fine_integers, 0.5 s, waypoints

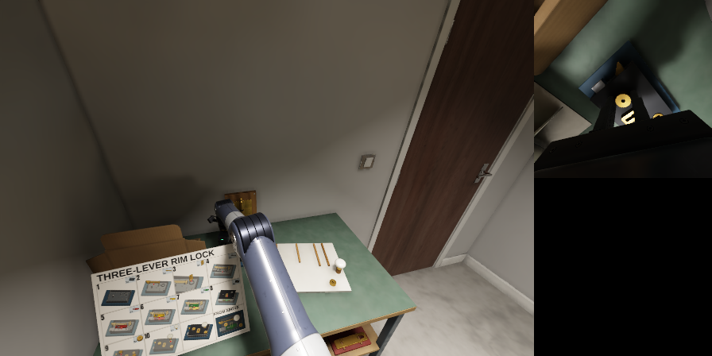R 704 85 61, -1 0 -100, 89 -45 -1, 29. Base. Camera 29 126 776, 84 -27 -47, -31 -95 0
70446,8487,6134,-26676,-16462,176,2895,0,0,0

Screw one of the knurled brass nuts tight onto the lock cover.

70449,8520,6157,-14119,-27909,107,2895,9,-6,-4
